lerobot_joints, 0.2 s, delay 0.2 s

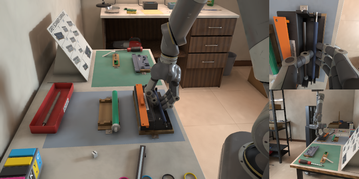R joints 18 22 -28 121 13 46 76, 411 -293 42, 9 4 -99, -88 -46 -10, 5, tips 0 -14 174, 30 14 177, 0 14 177, -30 14 177. Torso joints 682. Camera 219 455 547, 32 -80 -51, -92 -38 2
{"j1.pos": 18.1, "j2.pos": 22.3, "j3.pos": -28.5, "j4.pos": 121.3, "j5.pos": 13.4, "j6.pos": 46.2, "j7.pos": 75.9, "grip.pos": 3, "thumb_x.pos": 0.0, "thumb_y.pos": -13.6, "thumb_z.pos": 174.5, "index_x.pos": 30.3, "index_y.pos": 14.3, "index_z.pos": 177.3, "middle_x.pos": 0.0, "middle_y.pos": 14.3, "middle_z.pos": 177.3, "ring_x.pos": -30.3, "ring_y.pos": 14.4, "ring_z.pos": 177.2, "t1.pos": 682.2}

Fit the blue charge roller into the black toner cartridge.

{"j1.pos": 18.0, "j2.pos": 22.4, "j3.pos": -28.4, "j4.pos": 121.4, "j5.pos": 13.5, "j6.pos": 46.0, "j7.pos": 76.0, "grip.pos": 6, "thumb_x.pos": 0.0, "thumb_y.pos": -15.3, "thumb_z.pos": 174.5, "index_x.pos": 30.3, "index_y.pos": 16.1, "index_z.pos": 177.3, "middle_x.pos": 0.0, "middle_y.pos": 16.2, "middle_z.pos": 177.4, "ring_x.pos": -30.3, "ring_y.pos": 16.3, "ring_z.pos": 177.3, "t1.pos": 682.0}
